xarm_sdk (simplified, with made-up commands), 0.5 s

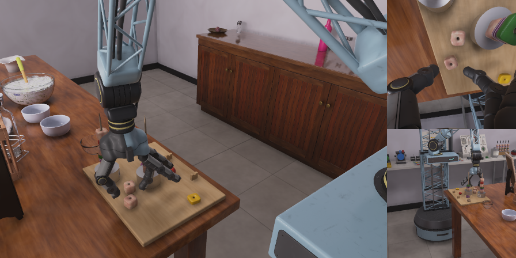R 587 276 83, -1 -1 -100, -20 -98 1, 49, tips 0 -38 176, 30 125 157, 0 35 178, -30 123 159. Camera 0 510 594, 70 -53 -48, -59 -81 2
arm.set_servo_cartesian([587.0, 276.0, 82.7, 179.2, 0.3, -11.5])
arm.set_gripper_position(274)
arm.move_thumb(0.0, -37.6, 175.9)
arm.move_index(30.3, 124.7, 156.9)
arm.move_middle(0.0, 34.8, 178.1)
arm.move_ring(-30.3, 122.5, 159.0)

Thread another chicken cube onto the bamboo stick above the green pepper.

arm.set_servo_cartesian([587.3, 276.3, 64.2, 179.3, 0.2, -11.5])
arm.set_gripper_position(273)
arm.move_thumb(0.0, -37.3, 175.9)
arm.move_index(30.3, 125.0, 156.4)
arm.move_middle(0.0, 35.2, 178.2)
arm.move_ring(-30.3, 126.0, 155.5)
